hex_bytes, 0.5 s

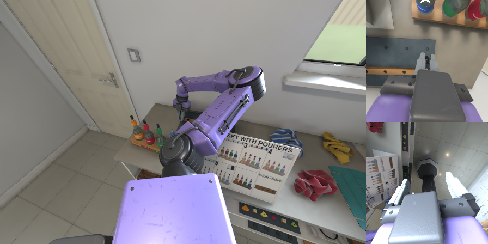R 438 270 -115, 0 100 0, 9 0 -100, 94. L -15 529 550, -8 98 -17, -90 0 43, 13. Base. Head 85 46. Camera 703, 0 72 70, 100 0 0

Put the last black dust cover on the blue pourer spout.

800800800800800800000D1A73855684981569AFFF800800800800800
